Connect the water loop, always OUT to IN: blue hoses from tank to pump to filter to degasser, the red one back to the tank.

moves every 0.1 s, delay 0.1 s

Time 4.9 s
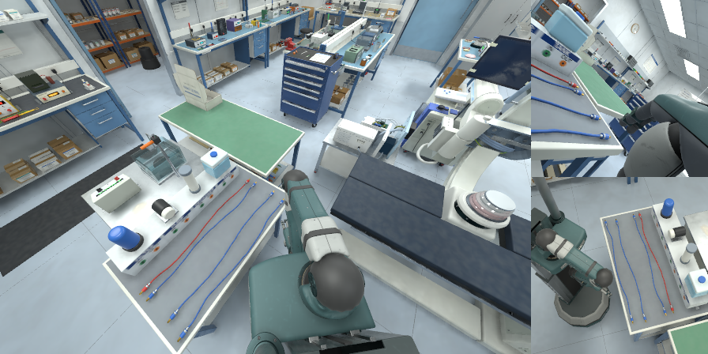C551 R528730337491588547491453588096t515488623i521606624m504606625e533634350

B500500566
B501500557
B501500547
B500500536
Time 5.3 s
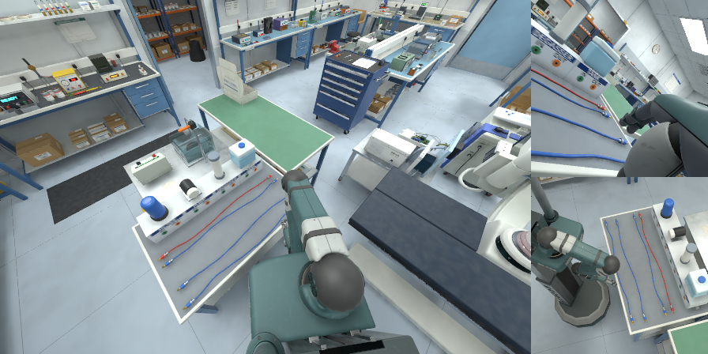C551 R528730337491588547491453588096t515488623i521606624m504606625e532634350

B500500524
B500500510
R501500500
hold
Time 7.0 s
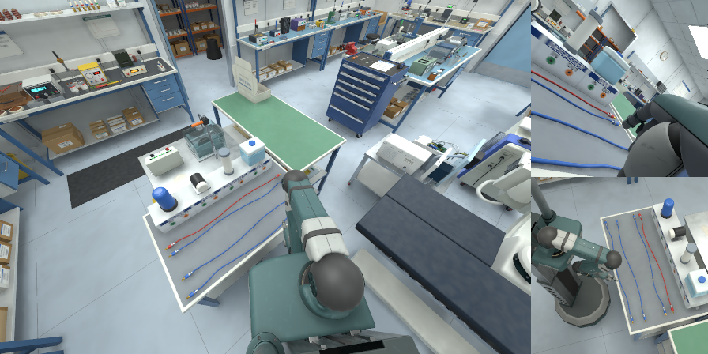C551 R528730337491588547491453588072t515488623i515605624m506544578e530634350

R499502508500499499500t500509502i500485502
R497506527499498496500t500512502i500483502
R496510546498497493500t500512501i500485501m500500499
R495511560497496491500t500511500i500489500
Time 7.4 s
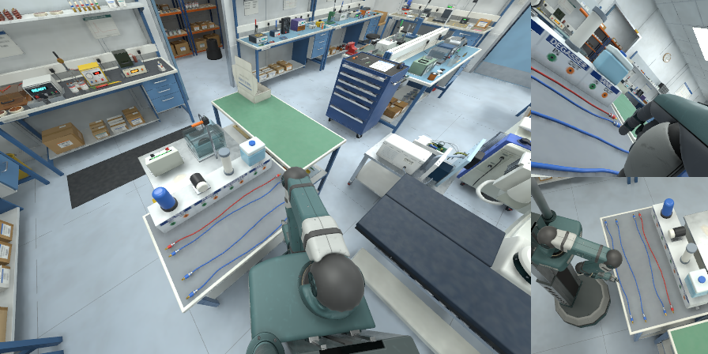C551 R527732345494589546488454588056t515497625i515591626m506544575e530631350

R494508566497495490500t500509500i500489500
R493502569497495489500t500510500i500489500
R493495569497495489500t500510500i500489500
R494487569497495490500t500509500i500489500
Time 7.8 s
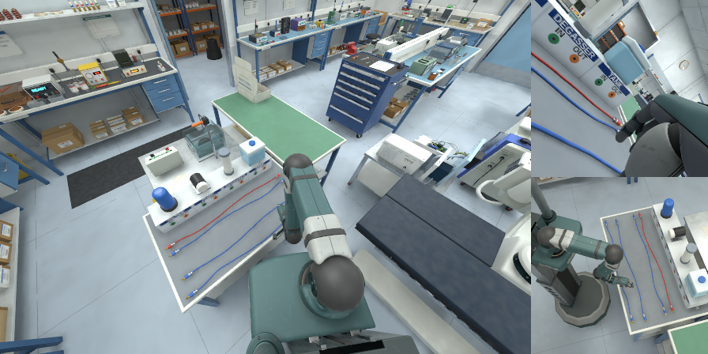C551 R525735373505591542475460588038t515508625i515578626m506544574e530615352

R494480566496495490500t500509500i500494500
R494473564496495491500t500509500i500496500
R495468561497495491500t500509500
R496462557498495491500t501506499i501490498m500500499
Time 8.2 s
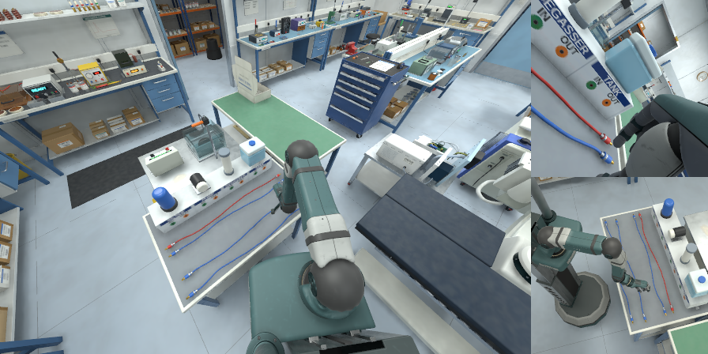C551 R523726402514591538463469588023t515519625i515570626m506544574e531599350

R496457554497494491500t500502500i500499500m500500501
R496452550497495492500t500502500
R496448546497495492500m500500501
R497445542498495492500
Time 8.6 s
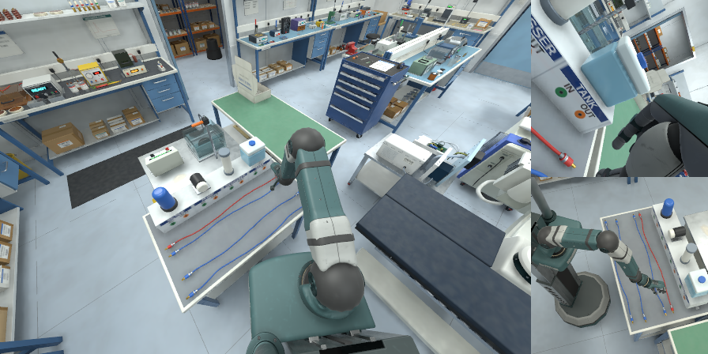C551 R522706425523590536452478585017t516524625i516568626m506543575e532585347

R498442537498495492500
R499438531497495493500
R500436526497495493500
R500434522498494493500
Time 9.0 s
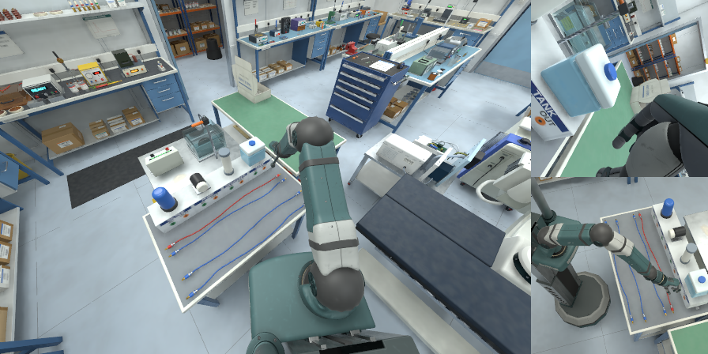C551 R522680440530589535444488582017t516524625i516569626m506544575e532573341

R500435518498495493500
R501437515498495494500
R501444512498496495500
R501454509498496496500
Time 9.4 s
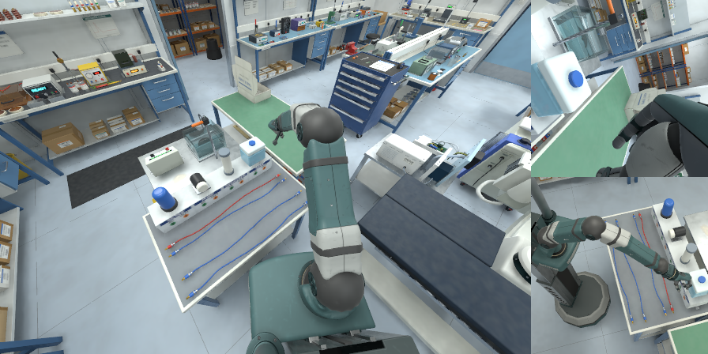C551 R522653448536586535436496577017t516524625i516569626m506544575e533563334

R501467506499497497500
R501484503
R501496501
R501500501500500500500
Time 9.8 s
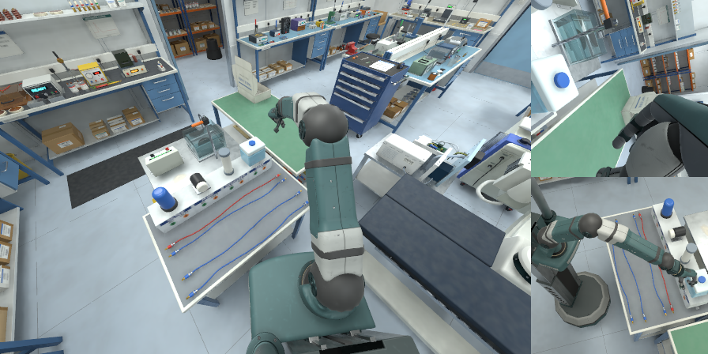C551 R522641450538586534434499575017t516524625i516569626m506544575e534560332

hold
hold
R500501499
R500503499
R500506500e500506500
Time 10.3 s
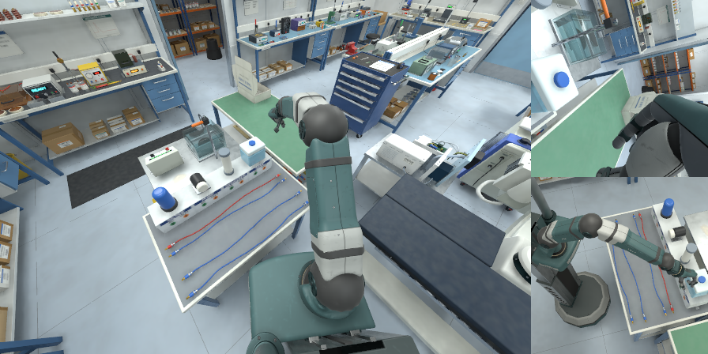C551 R522641450539586534434499575017t516524625i516569626m506544575e534560332

R500509500e500511500
R500512500e500514500
R500514500e500515500
R500518500e500518500
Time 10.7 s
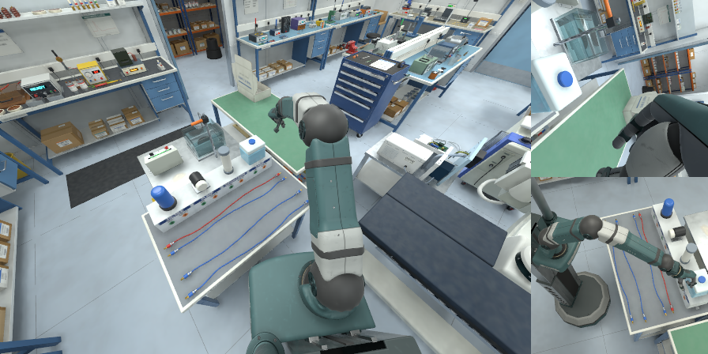C551 R522641450538586534434499575017t516524625i516569626m506544575e534560332

R500521500e500521501
R500524500e500523501
R500526500e500524502
R500526500e500523502
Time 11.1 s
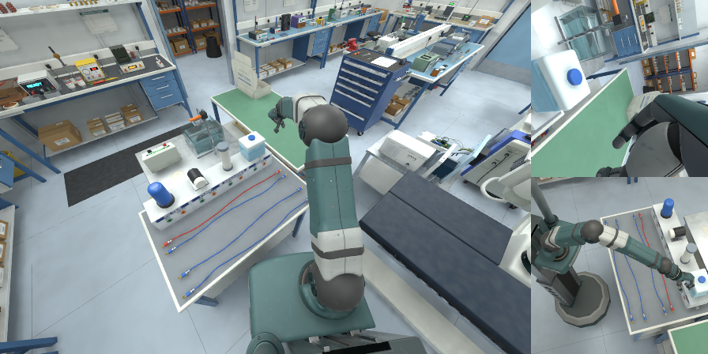C551 R522642450538586534434499575017t516524625i516569626m506544575e534560332

R500522500e500521501
R501520500e500520500
R501520500e500520500
R500519500e500520500
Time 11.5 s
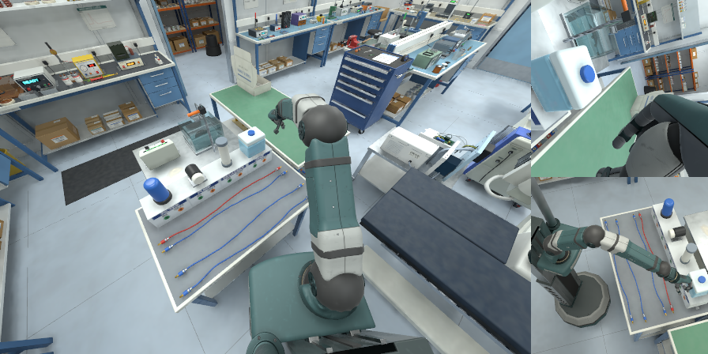C551 R522643450538586534434499575017t516524625i516569626m506544575e534560332

R500519500e500520500
R500521500e500521500
R500520500e500521500
R500521500e500521500
